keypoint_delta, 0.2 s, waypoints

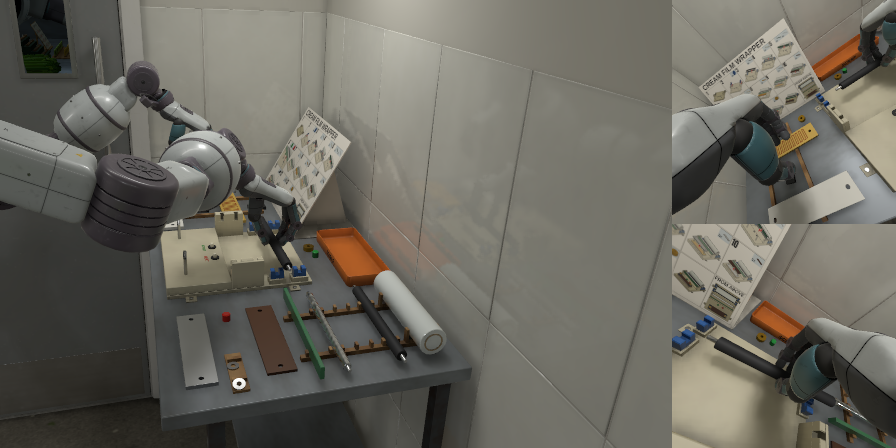R -121 596 1309, 2 100 1, 96 -2 30, 16, tips 21 41 153, 34 77 154, 9 78 154. L -362 506 1575, 0 100 0, -95 0 -30, 41, tips 21 -28 153, 33 -89 154, 9 -89 154. Base. Camera 1476, 2 39 92, 100 -5 0

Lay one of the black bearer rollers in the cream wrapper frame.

R480505534511500502482502493t502511496i499492498m499496498 L500500500504500502495500499t500500500i500501500 B500500500
